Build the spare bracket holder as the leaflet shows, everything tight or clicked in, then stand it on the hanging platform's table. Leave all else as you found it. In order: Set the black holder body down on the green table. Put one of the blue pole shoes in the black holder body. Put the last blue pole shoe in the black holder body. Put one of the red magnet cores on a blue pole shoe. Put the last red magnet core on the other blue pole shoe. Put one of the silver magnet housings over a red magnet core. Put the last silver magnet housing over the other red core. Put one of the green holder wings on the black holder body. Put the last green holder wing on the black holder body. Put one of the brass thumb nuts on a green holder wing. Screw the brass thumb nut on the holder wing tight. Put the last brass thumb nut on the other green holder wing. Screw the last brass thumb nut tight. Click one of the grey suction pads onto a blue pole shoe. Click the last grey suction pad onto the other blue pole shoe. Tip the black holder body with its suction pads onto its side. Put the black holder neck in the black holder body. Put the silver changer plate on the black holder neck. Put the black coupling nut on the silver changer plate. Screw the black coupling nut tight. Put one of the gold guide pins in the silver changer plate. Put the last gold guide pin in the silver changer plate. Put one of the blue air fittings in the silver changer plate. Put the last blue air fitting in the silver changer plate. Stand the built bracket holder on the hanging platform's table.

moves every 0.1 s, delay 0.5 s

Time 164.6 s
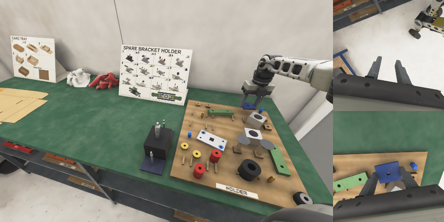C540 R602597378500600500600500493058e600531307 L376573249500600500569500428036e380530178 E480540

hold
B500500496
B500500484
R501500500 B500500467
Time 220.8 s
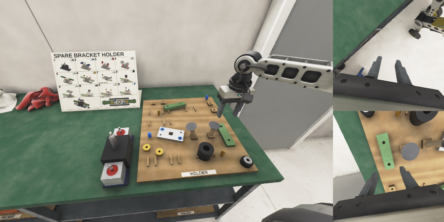C540 R562593349501600500400501490046e610531296 L376573249500600500569500428036e380531178 E480540

R500519499
R500516500
R499509500
hold
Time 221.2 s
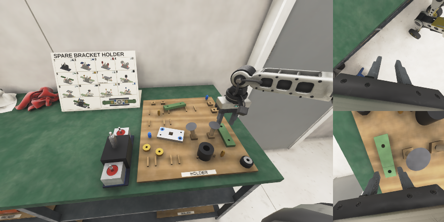C540 R562604347501600499400501491046e610533296 L376573249500600500569500428036e380531178 E480540

hold
hold
R501500501501500500460 L500500500500500500516
R500500501501500500460
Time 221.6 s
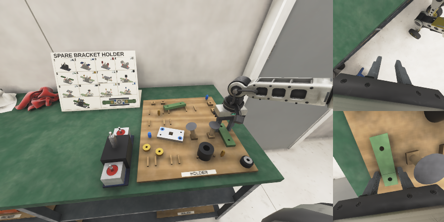C540 R562611346501600500400501490046e609534297 L376573249500600500569500428036e380531178 E480540

R500500500500500500465
hold
R500493500 L504499504501498498500
R500482500 L512498512502495494500
R500466500 L523496523503491488500
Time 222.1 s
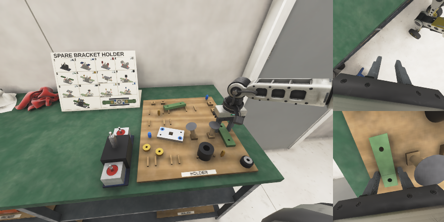C540 R562611347501600500400501491035e609534297 L376573249500600500569500428052e380531178 E480540

R500451500 L534495534504487482500
R495449499498504502500 L540493540505485479500
R485459496496511506500 L543491543504484477500
R476471494494520509500 L544491544502483475500
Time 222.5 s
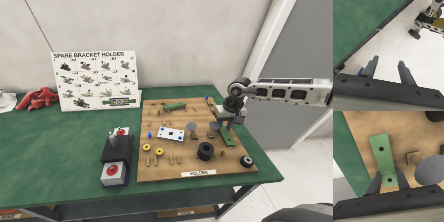C540 R562609347500600500400501491036e610533296 L378572251502600501571499429052e380531180 E480540

R468481492491528513500 L544491544501484475500
R463486491489532515500e495495505 L543490544500485475500
R462488491486532514500 L543489544499486474500
R461488491484532513500 L543488544498487473500
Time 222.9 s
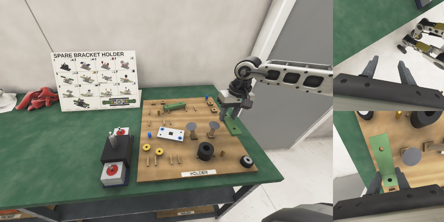C540 R559587346496600498400496499036e611530294 L395569268532594511582478447052e375531191 E480540

R461488491482531513500 L543488544497487473500e499507530
R462487491480530512500 L542488544496488473500
R462486491478529512500 L541487544495490473500
R462486491476528511500 L541488543494492472500
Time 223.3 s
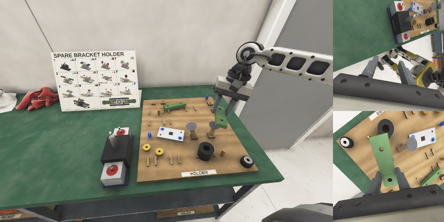C540 R544580342473596489413481545036e609528297 L415565288562576522577447466052e373534205 E480540

R462486491474527510500 L541488543494493472500
R462486491473525509500e493498507 L539488542494494473500
R463486491472523509500 L537488540493495474500
R463485491470522508500 L530490533494497478500
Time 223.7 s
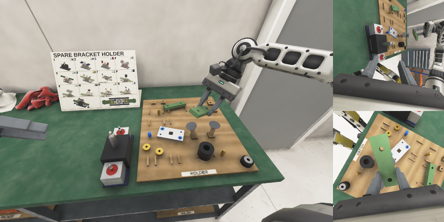C540 R527574338449584479446488583036e607528299 L433559308583547530554417483052e374538220 E480540

R464485491468520507500 L521493524496498484500
R463485491467517507500 L512496514498499490500
R464485492466516507500 L505498506
R464485492466514506500
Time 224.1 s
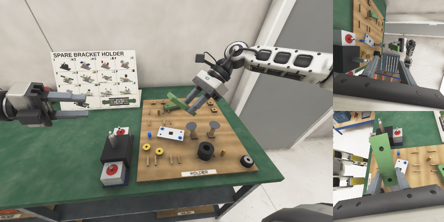C540 R512568334432568472478517596036e604528303 L448554324592518534521402494052e379548238 E480540

R465485492465512506500
R465485492464510506500
R465485492464507506500e481509513
R469485492467504505500
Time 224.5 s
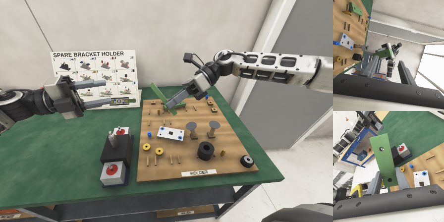C540 R494561330416541466502566575036e599530307 L457551333594500535500400500052e384553245 E480540

R475488494472503504500
R484493497482502503500
R493497499493501502500
hold
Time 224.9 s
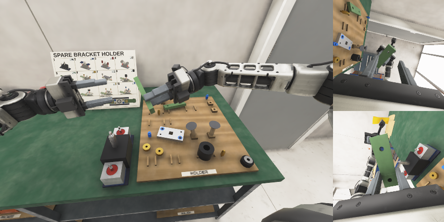C540 R480555326408518464504593535036e592534313 L457551333594500535500400500052e384553245 E480540

R501499499500500500500
hold
R500500500
L504500501500499500500
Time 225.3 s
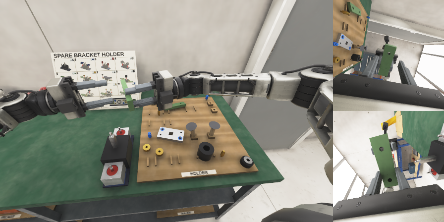C540 R471552324407500464500600500036e587539315 L457552333594500535500400500052e384553245 E480540

L512500504500498500500
L518500506500498500500
L520500507500498500500
L519500507
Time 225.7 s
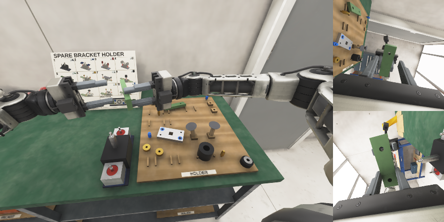C540 R471552324406500465500600500036e587539315 L457552333594500535500400500052e384553245 E480540

L516500506
L511500504
L504500502
hold
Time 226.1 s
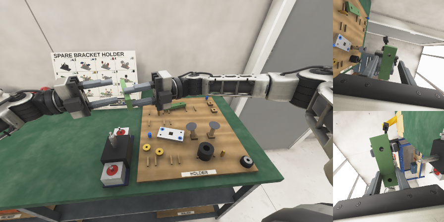C540 R471552324407500464500600500036e587539315 L462552335593500537500400500052e386554247 E480540

L500500500
hold
L500500500500500500460
L500500500500500500460
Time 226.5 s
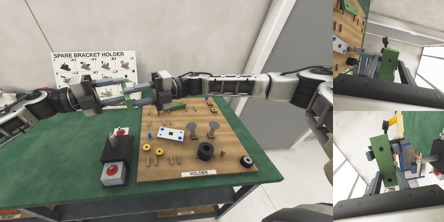C540 R471552324407500464500600500036e587539315 L468552337592500538500400500052e388554250 E480540

L500500500500500500463
hold
hold
hold
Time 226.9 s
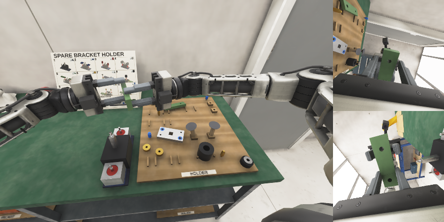C540 R471552324407500464500600500036e587539315 L468552337592500538500400500037e388554251 E480540

R500500500500500500516
hold
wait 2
R506500502
R515500505
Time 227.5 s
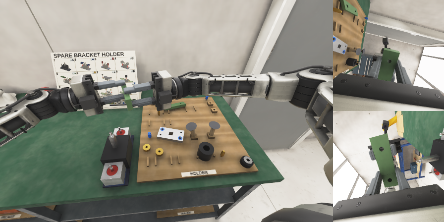C540 R471552324407500464500600500052e587539315 L468552337592500538500400500035e388554251 E480540

R527500510
R539500514
R538502513506499497500 L500501500504500504500
R526506508518498490500 L499504501511502511500
R516508504526497484500 L498507501517503518500
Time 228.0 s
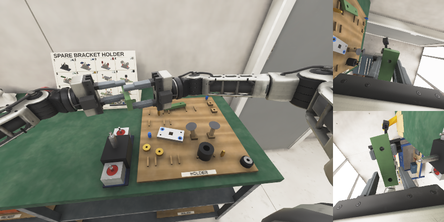C540 R474552325406500465500600500052e589538314 L468552337592500538500400500035e388554251 E480540

R513509502529495482500 L497509502521503523500
R514510503529492482500e501475498 L497510502524505525500
R514510503529490481500 L496511502524507526500
R515509503528488480500 L496510502524509525500e500482506
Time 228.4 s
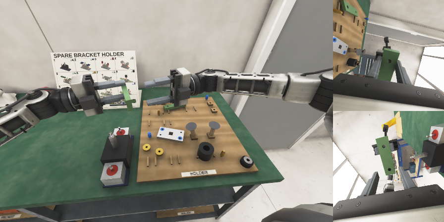C540 R487553330407506464504600507052e597535309 L468552337592503538505400495035e388553251 E480540

R516509503526486480500 L496510502524510525500e501484506
R516508503524485480500 L496510501523512525500e503486508
R516508503523483479500 L495510501521515525500
R517507504522481478500 L495510501520516524500
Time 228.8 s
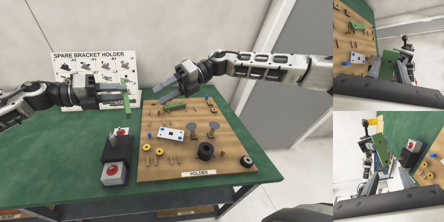C540 R494557332417545468526583550052e598525308 L467557338590524536537415462035e388547253 E480540

R518506504520480477500 L495509502520517524500
R518506504517479477500e481479505 L495509502520519524500
R518505504515479476500e478479505 L495509501518521523500
R515509504512481479500e480485505 L495510501516522522500
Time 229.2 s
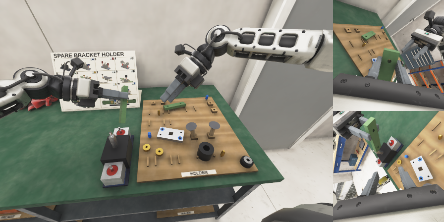C540 R502561333446582479529542586052e594516309 L465562339581548532553459426035e389540257 E480540

R511518503508486484500 L495509501516523522500
R507523502504492490500 L495509501515525522500
R503523500 L494509501513527521500
R501517499 L494509501511528521500
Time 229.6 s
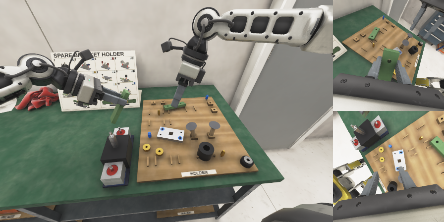C540 R510563335484598493508509599052e585507311 L463566340569567527535502406035e392536261 E480540

L494508501510528521500
R500501500 L494508501509529520500
L494507501507530518500
L494508501505531518500
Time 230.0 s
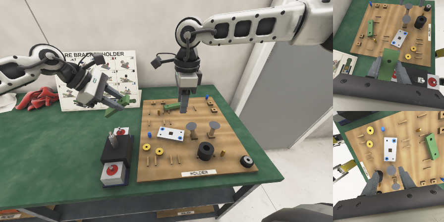C540 R513572336500600499494501600052e581507314 L460570340553582521493529404035e397532266 E480540

L494508501504531518500
L494507501502532517500
L494507501500533516500
L494509501498531514500
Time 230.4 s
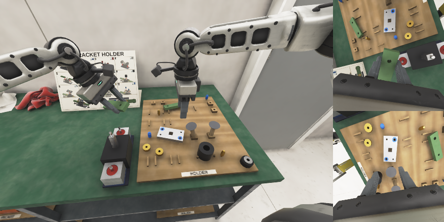C540 R513574336500600499495501600052e581508314 L458574341534593513444531423035e403529271 E480540

L495512500498527512500
L496516500499519509500
L499520501
L500516501500502501500
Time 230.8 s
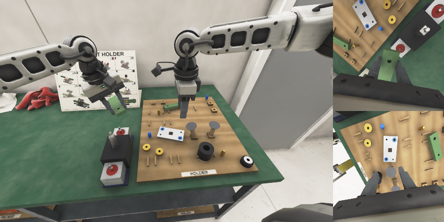C540 R513574336500600499495501600052e581508314 L455578341513599504409513462035e412526276 E480540

L500507500
hold
hold
L500500500
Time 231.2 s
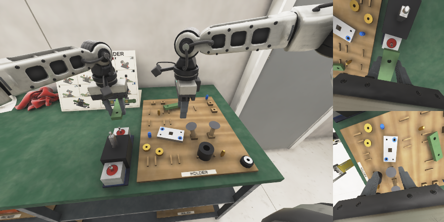C540 R513574336500600499495501600052e581508314 L453585341500600500401500489035e417528279 E480540

L500500498
L501502492
L502504486e488498494
L503507485e488497493
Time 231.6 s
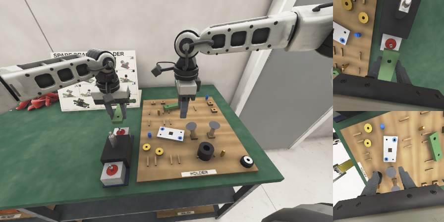C540 R513574336500600499495501600052e581508314 L453587341500600500401500490035e417529279 E480540

L502507488e491501495
L501504494e495502497
hold
hold
hold
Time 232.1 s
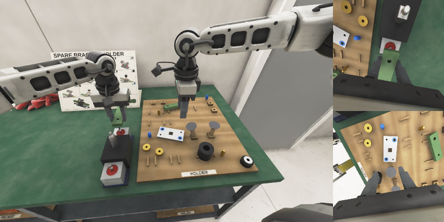C540 R513574336500600499495501600052e581508314 L454589336500600500401500490035e413529277 E480540

hold
L500500500
L500502500
L500504500501500500500
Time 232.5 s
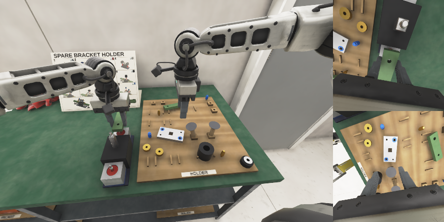C540 R513574336500600499495501600052e581508314 L454590335500600500401500489035e412529277 E480540

L500505500
L500505499
L500504500
L500504500
L500505500
L500505500
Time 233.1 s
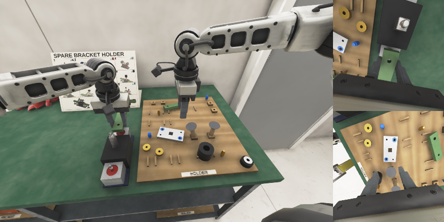C540 R513574336500600499495501600052e581508314 L454592335500600500401500490035e412530277 E480540

L500504500
L500504500
L500504500
L500505500
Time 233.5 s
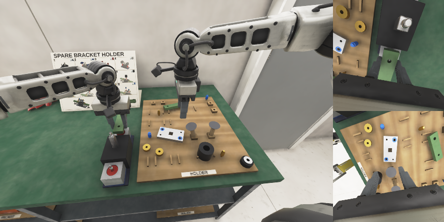C540 R513574336500600499495501600052e581508314 L454594335500600500401500489035e412531277 E480540

L500507500
L500509500
L500500500
hold
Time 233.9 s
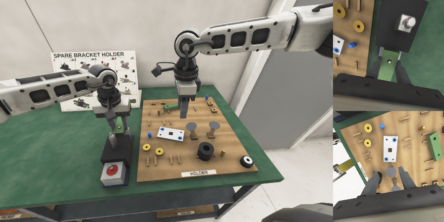C540 R513574336500600499495501600052e581508314 L454596335500600500401500489035e412532277 E480540

hold
hold
hold
hold
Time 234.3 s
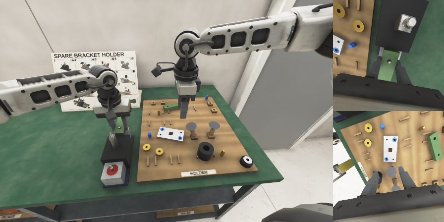C540 R513574336500600499495501600052e581508314 L454596335500600501401500489035e412532277 E480540

hold
L500499500
L500498500
hold
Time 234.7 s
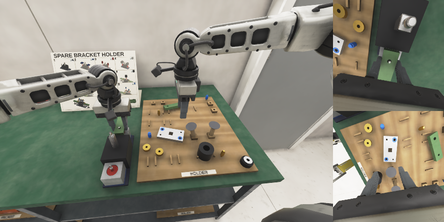C540 R513574336500600499495501600052e581508314 L454596335500600500401500489035e412532277 E480540

L500499501
L500502501
L500504500
L500504500
L500506500
L500508500
L500500500
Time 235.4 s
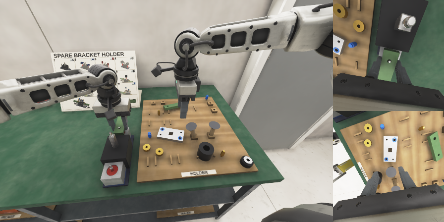C540 R513574336500600499495501600052e581508314 L454596335500600500401500489035e412532277 E480540

hold
hold
hold
hold
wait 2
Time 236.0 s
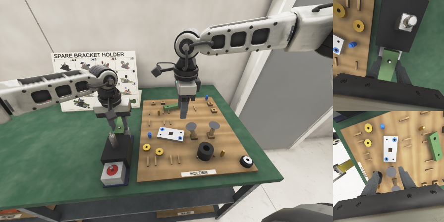C540 R513574336500600499495501600052e581508314 L454596335500600500401500489035e412532277 E480540

hold
L500498500
hold
L499498499
L499501499
L500503500
L500504500
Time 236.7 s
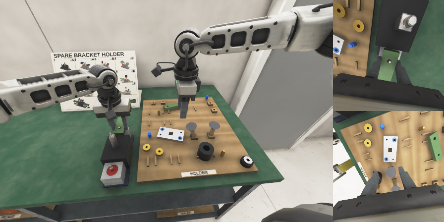C540 R513574336500600499495501600052e581508314 L454596335500600500401500489035e412532277 E480540

L500505500
L500507500
L500509500
L500501501
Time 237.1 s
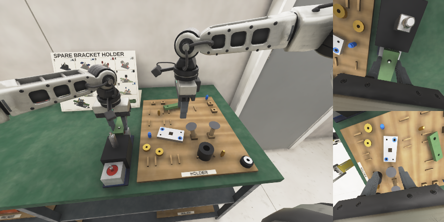C540 R513574336500600499495501600052e581508314 L454596335500600500401500489035e412532277 E480540

L500501500
hold
hold
hold
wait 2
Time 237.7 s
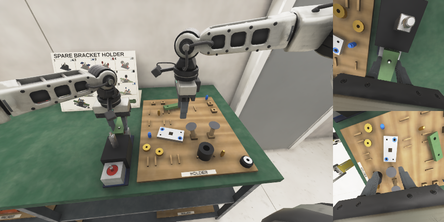C540 R513574336500600499495501600052e581508314 L454596335500600500401500489035e412532277 E480540

L500498500
L500497500
L501497500
hold
L500501501
L500504501
L500505500
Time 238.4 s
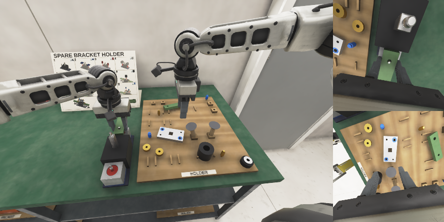C540 R513574336500600499495501600052e581508314 L454596335500600500401500489035e412532277 E480540

L500505500
L500503500
hold
hold
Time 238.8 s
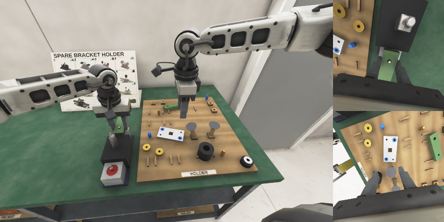C540 R513574336500600499495501600052e581508314 L454596335500600500401500489035e412532277 E480540

hold
hold
hold
L500499500
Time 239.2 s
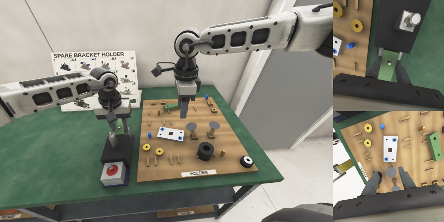C540 R513574336500600499495501600052e581508314 L454598335500600500401500489035e412533277 E480540

hold
hold
L500499500500500500514
L500499500500500500508
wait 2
L500497500
L500491500
L500484500
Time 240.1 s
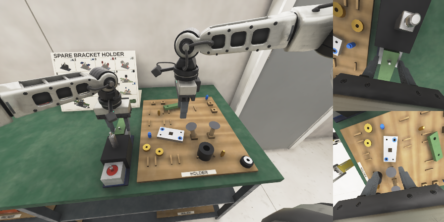C540 R513574336500600499495501600052e581508314 L454597335500600500401500489048e412533277 E480540

L500477500
L500476500
L500481500
L500488500
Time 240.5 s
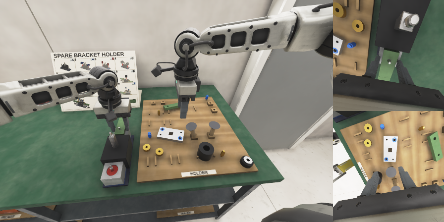C540 R513574336500600499495501600052e581508314 L454596335500600500401500489043e412532277 E480540

hold
hold
hold
hold
